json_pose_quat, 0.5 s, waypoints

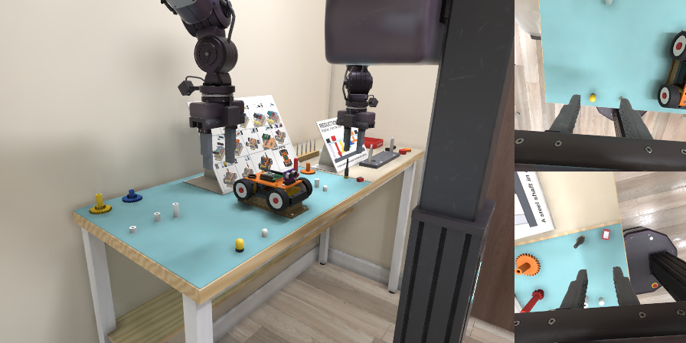R 243 -328 118, 0 -1 -100, -99 13 0, 34. L 295 222 181, 0 0 -100, 0 -100 0, 53. Base. Camera -200 694 364, 61 -74 -29, -77 -64 1
{"right": {"position": [0.243, -0.328, 0.118], "rotation": [0.002, 0.660, -0.751, 0.002], "gripper": 0.034}, "left": {"position": [0.295, 0.222, 0.181], "rotation": [0.000, 1.000, 0.002, -0.001], "gripper": 0.053}, "base": [0.000, 0.000, 0.000]}

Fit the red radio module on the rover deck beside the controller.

{"right": {"position": [0.232, -0.349, 0.099], "rotation": [0.003, 0.254, -0.967, 0.000]}, "left": {"position": [0.294, 0.221, 0.181]}}
